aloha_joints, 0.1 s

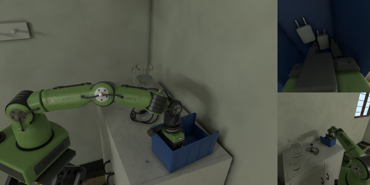R joints 64 72 -26 36 -34 62 2, 209 -558 26, -12 -17 -98, -65 -73 20, 44. Torso joints 253. Camera -395 -670 674, 79 35 -50, 41 -91 0
[1.125, 1.264, -0.456, 0.627, -0.594, 1.079, 0.035, 0.47, 0.253]

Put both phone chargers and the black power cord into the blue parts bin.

[1.122, 1.260, -0.462, 0.637, -0.598, 1.073, 0.038, 0.47, 0.253]
